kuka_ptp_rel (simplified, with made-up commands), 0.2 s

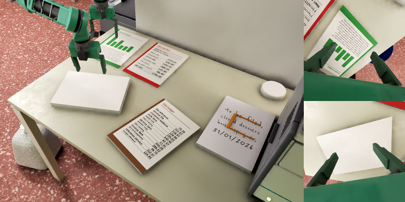R joints 5 13 51 29 146 118 20, 562 -256 114, -5 11 -99, 90 44 0, 104. L joints -29 -4 34 75 140 124 108, 432 -18 113, 6 -10 -99, -85 -52 0, 104. Torso joints 489. Base. Camera 1235 -804 801, -38 57 -73, 83 56 0

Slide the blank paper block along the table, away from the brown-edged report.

R: PTP_REL {A1 -0.52, A2 1.70, A3 -1.11, A4 -1.21, A5 0.01, A6 -0.38, A7 -1.83}
L: PTP_REL {A1 0.25, A2 -0.52, A3 -0.01, A4 0.48, A5 0.66, A6 -0.61, A7 -1.31}
